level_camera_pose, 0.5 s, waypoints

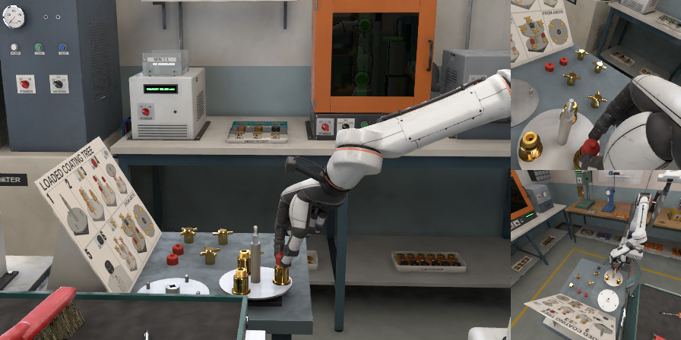R 55 497 1191, -29 95 -8, -26 0 97, 11, tips 23 43 176, 22 86 178, 9 64 89, -14 61 79, -31 59 72. Base. Camera 588, 0 26 97, 100 0 0
R514624548471595492474500597011t500500500i500500500m500500500r500500500l500500500 B500500500

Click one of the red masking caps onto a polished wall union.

R514626548470595492474500597000t500502499i500497499l501500500
